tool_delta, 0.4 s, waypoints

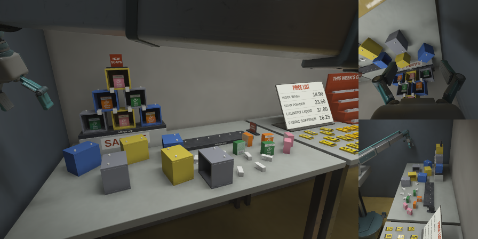R -394 77 432, 1 94 34, -100 0 4, 96. Base. Camera 400, -1 27 96, 100 4 0

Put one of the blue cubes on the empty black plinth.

R500500501 B500517500
